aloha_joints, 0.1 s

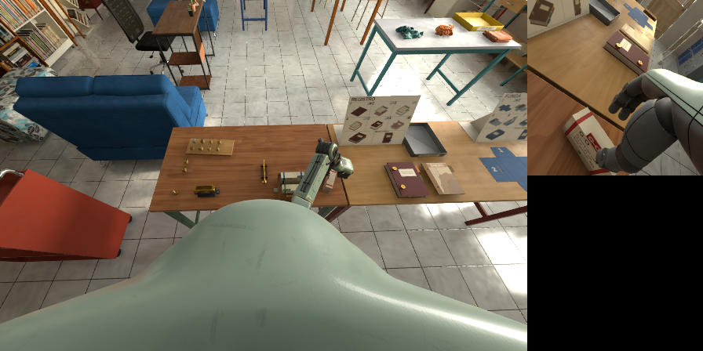R joints 29 21 82 -31 -83 58, 559 -375 126, 1 0 -100, 3 -100 0, 60, tips 19 17 149, 31 96 150, 8 96 150, -13 48 79. Torso joints 768. Base. Camera 96 0 931, 49 0 -87, 0 -100 0
[0.510, 0.363, 1.436, -0.539, -1.445, 1.006, 0.52, 0.019, 0.017, 0.149, 0.031, 0.096, 0.150, 0.008, 0.096, 0.150, -0.013, 0.048, 0.079, 0.768, 0.000, 0.000, 0.000]

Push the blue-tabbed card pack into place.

[0.473, 0.452, 1.288, -0.626, -1.585, 1.306, 0.52, 0.019, 0.017, 0.149, 0.031, 0.096, 0.150, 0.008, 0.096, 0.150, -0.013, 0.049, 0.079, 0.768, 0.000, 0.000, 0.000]
